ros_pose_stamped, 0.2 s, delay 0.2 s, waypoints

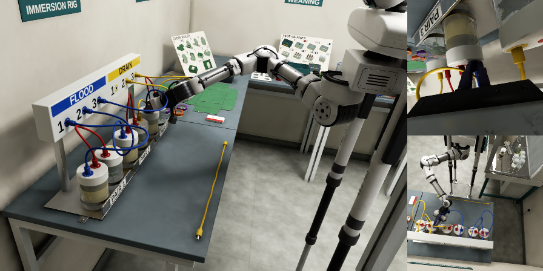R 923 -112 150, 74 -35 -57, 42 91 0, 14. Camera 484 960 668, 16 -86 -48, -97 -22 8
pose: {position: {x: 0.9231, y: -0.1116, z: 0.1499}, orientation: {x: 0.193, y: 0.866, z: -0.099, w: 0.451}}
gripper: {position: 0.0138}

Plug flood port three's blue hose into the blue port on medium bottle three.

pose: {position: {x: 0.9229, y: -0.1117, z: 0.1519}, orientation: {x: 0.194, y: 0.866, z: -0.098, w: 0.450}}
gripper: {position: 0.0234}
